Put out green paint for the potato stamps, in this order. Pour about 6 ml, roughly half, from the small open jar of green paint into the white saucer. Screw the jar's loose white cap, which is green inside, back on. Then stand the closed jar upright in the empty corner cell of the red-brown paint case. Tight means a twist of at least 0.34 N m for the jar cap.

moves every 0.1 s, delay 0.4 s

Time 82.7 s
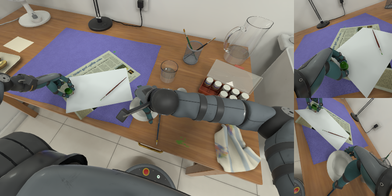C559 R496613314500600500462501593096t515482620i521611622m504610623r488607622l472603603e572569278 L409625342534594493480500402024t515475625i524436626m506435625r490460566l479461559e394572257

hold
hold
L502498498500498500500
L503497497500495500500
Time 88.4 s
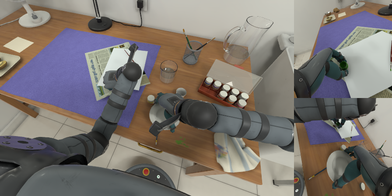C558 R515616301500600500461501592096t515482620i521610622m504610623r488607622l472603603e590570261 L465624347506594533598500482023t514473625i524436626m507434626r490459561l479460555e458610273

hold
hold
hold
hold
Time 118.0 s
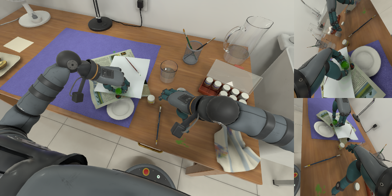C558 R523614301500600500448500586096t515470613i521623613m504623614r487624611l472618591e597569252 L469616330498597522400500491022t514472624i524434626m506437626r490458559l478460553e407587271

hold
hold
L501501496506500500500
L501502493512500501500
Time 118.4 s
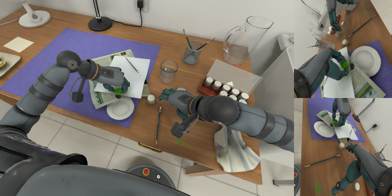C558 R523614301500600500448500586096t515470613i521623613m504623614r487624611l472618591e597569252 L469616330498597522400500491022t514472624i524434626m506437626r490458559l478460553e407587271

L501501492514500502500
L501501493514500501500
L501502494513500501500
L501502495513500502500
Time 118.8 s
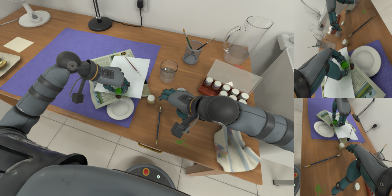C558 R523614301500600500448500586096t515470613i521623613m504623614r487624611l472618591e597569252 L469616330498597526400500491022t514472624i524434626m506437626r490458559l478460553e406588270

L501502496512500501500
L501501496510500501500
L500501497508500501500
L500501498507500501500
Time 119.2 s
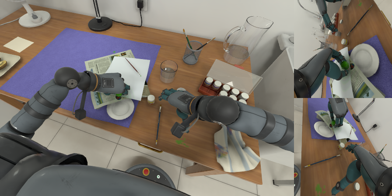C558 R523614301500600500448500586096t515470613i521623613m504623614r487624611l472618591e597569252 L469617328496589545400500491022t514472624i524434626m506437626r490458559l478460553e405590260

L500501498506500501500
L501500498504500500500
L500499498503500500500
hold
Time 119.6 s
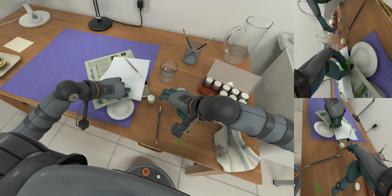C558 R523614301500600500448500586096t515470613i521623613m504623614r487624611l472618591e597569252 L469617328495581559400500491022t514472624i524434626m506437626r490458559l478460553e406592252

hold
hold
hold
hold
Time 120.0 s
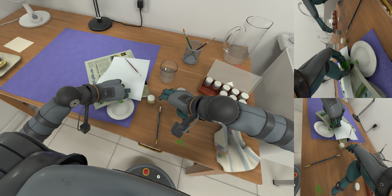C558 R523614302500600500448500586096t515470613i521623613m504623614r487624611l472618591e597569252 L469617327494577564400500491022t514472624i524434626m506437626r490458559l478460553e406593248

hold
hold
hold
hold
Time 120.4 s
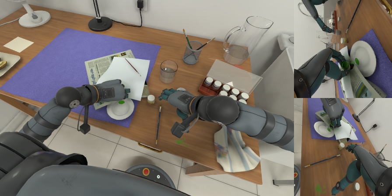C558 R523614302500600500448500586096t515470613i521623613m504623614r487624611l472618591e597569252 L469617327494576564400500491022t514472624i524434626m506437626r490458559l478460553e406593248

hold
hold
hold
hold
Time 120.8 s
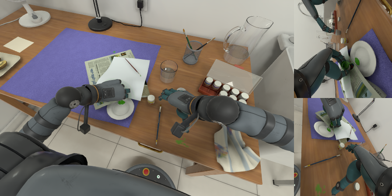C558 R523614302500600500448500586096t515470613i521623613m504623614r487624611l472618591e597569252 L469617327494576564400500491022t514472624i524434626m506437626r490458559l478460553e406593248

hold
hold
hold
hold
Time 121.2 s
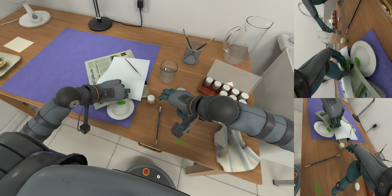C558 R523614302500600500448500586096t515470613i521623613m504623614r487624611l472618591e597569252 L469617327494576564400500491022t514472624i524434626m506437626r490458559l478460553e406593248

hold
hold
hold
hold
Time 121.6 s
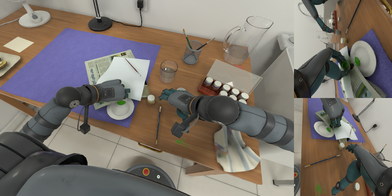C558 R523614302500600500448500586096t515470613i521623613m504623614r487624611l472618591e597569252 L469617327494576564400500491022t514472624i524434626m506437626r490458559l478460553e406593248

hold
hold
hold
hold
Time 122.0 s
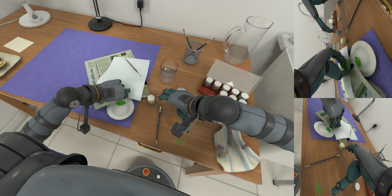C558 R523614302500600500448500586096t515470613i521623613m504623614r487624611l472618591e597569252 L469617327494576564400500491022t514472624i524434626m506437626r490458559l478460553e406593248

hold
hold
hold
hold
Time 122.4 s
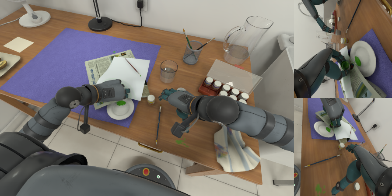C558 R523614302500600500448500586096t515470613i521623613m504623614r487624611l472618591e597569252 L469617327494576564400500491022t514472624i524434626m506437626r490458559l478460553e406593248

hold
hold
hold
hold
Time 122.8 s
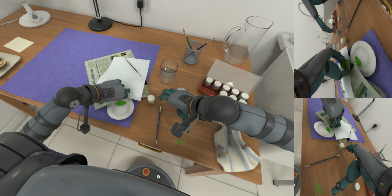C558 R523614302500600500448500586096t515470613i521623613m504623614r487624611l472618591e597569252 L469617327494576564400500491022t514472624i524434626m506437626r490458559l478460553e406593248

hold
hold
hold
hold
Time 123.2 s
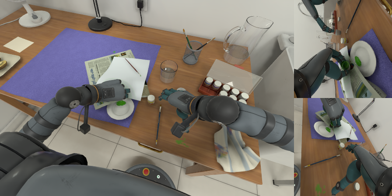C558 R523614302500600500448500586096t515470613i521623613m504623614r487624611l472618591e597569252 L469617327494576564400500491022t514472624i524434626m506437626r490458559l478460553e406593248

hold
hold
hold
hold
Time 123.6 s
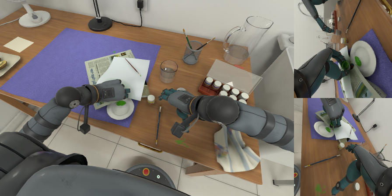C558 R523614302500600500448500586096t515470613i521623613m504623614r487624611l472618591e597569252 L469617327494576564400500491022t514472624i524434626m506437626r490458559l478460553e406593248

hold
hold
hold
hold
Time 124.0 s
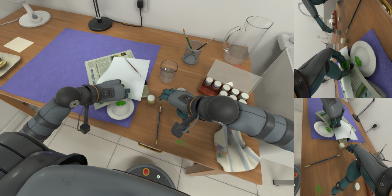C558 R523614302500600500448500586096t515470613i521623613m504623614r487624611l472618591e597569252 L469617327494576564400500491022t514472624i524434626m506437626r490458559l478460553e406593248

hold
hold
hold
hold
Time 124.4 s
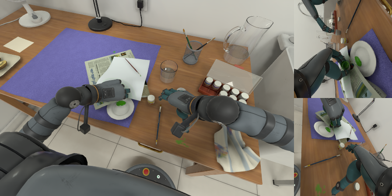C558 R523614302500600500448500586096t515470613i521623613m504623614r487624611l472618591e597569252 L469617327494576564400500491022t514472624i524434626m506437626r490458559l478460553e406593248

hold
hold
hold
hold
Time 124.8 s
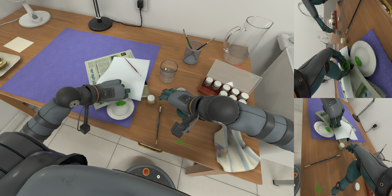C558 R523614302500600500448500586096t515470613i521623613m504623614r487624611l472618591e597569252 L469617327494576564400500491022t514472624i524434626m506437626r490458559l478460553e406593248

hold
hold
hold
hold
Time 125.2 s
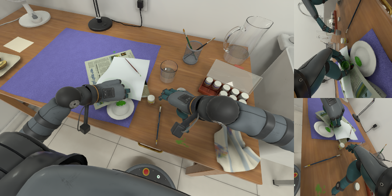C558 R523614302500600500448500586096t515470613i521623613m504623614r487624611l472618591e597569252 L469617327494576564400500491022t514472624i524434626m506437626r490458559l478460553e406593248

hold
hold
hold
hold
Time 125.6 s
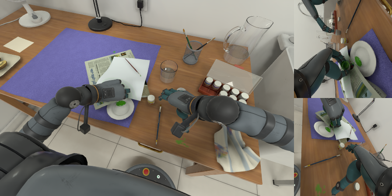C558 R523614302500600500448500586096t515470613i521623613m504623614r487624611l472618591e597569252 L469617327494576564400500491022t514472624i524434626m506437626r490458559l478460553e406593248

hold
hold
hold
hold
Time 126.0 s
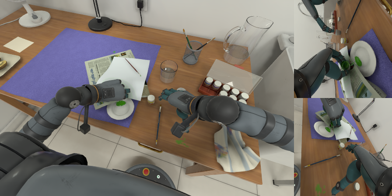C558 R523614302500600500448500586096t515470613i521623613m504623614r487624611l472618591e597569252 L469617327494576564400500491022t514472624i524434626m506437626r490458559l478460553e406593248

hold
hold
hold
hold
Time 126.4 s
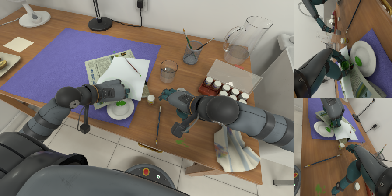C558 R523614302500600500448500586096t515470613i521623613m504623614r487624611l472618591e597569252 L469617327494576564400500491022t514472624i524434626m506437626r490458559l478460553e406593248

hold
hold
hold
hold
